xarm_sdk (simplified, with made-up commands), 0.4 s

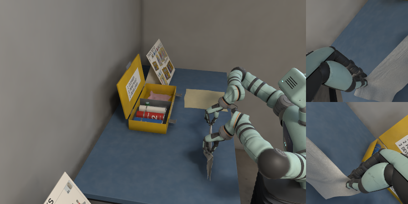R 482 -106 155, 0 0 -100, 100 0 0, 0, tips 13 32 105, 18 42 105, 4 41 105. L 484 123 154, 0 0 -100, -100 0 0, 0, tips 12 -33 105, 18 -41 105, 4 -41 105. Base. Camera 565 1129 946, 15 -86 -49, -98 -18 2
right.set_servo_cartesian([481.8, -105.7, 155.4, -179.9, 0.0, 90.0])
right.set_gripper_position(0)
right.move_thumb(13.2, 32.1, 105.4)
right.move_index(17.9, 42.1, 105.5)
right.move_middle(4.1, 41.0, 105.3)
left.set_servo_cartesian([483.6, 122.9, 153.6, 180.0, 0.1, -90.1])
left.set_gripper_position(0)
left.move_thumb(12.4, -32.5, 104.9)
left.move_index(18.1, -41.0, 105.1)
left.move_middle(4.3, -40.9, 105.2)
base.move(0.0, 0.0, 0.0)

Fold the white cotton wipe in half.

right.set_servo_cartesian([494.1, -105.9, 139.5, -178.6, -0.1, 90.1])
right.move_thumb(17.6, 67.0, 86.4)
right.move_index(15.1, 19.9, 93.4)
right.move_middle(4.1, 30.3, 99.0)
left.set_servo_cartesian([494.8, 123.4, 138.1, 178.0, 0.1, -89.6])
left.move_thumb(17.1, -66.4, 85.7)
left.move_index(14.6, -18.5, 91.8)
left.move_middle(4.2, -30.1, 98.4)
